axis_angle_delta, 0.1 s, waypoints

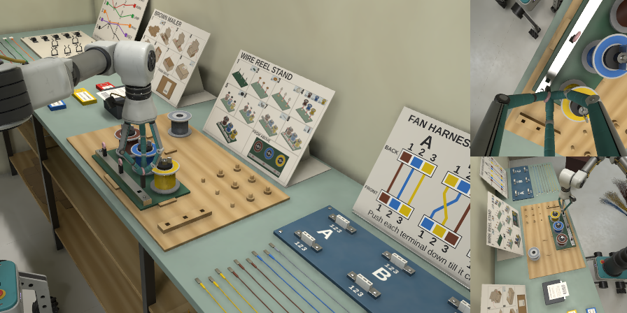R 521 -297 103, 0 0 -100, 97 23 0, 0, tips 0 -6 199, 6 5 199, -2 4 197. Base. Camera 295 -1312 747, 37 78 -50, 91 -40 5

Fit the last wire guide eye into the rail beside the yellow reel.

position: -0.6 0.5 0.1; rotation: -0.02 0.06 -1.00 0.5; gripper: 0.5; thumb: 0.0 1.4 -0.5; index: -1.3 -1.3 -0.7; middle: 1.1 -0.9 -0.6
base: 0.0 0.0 0.0
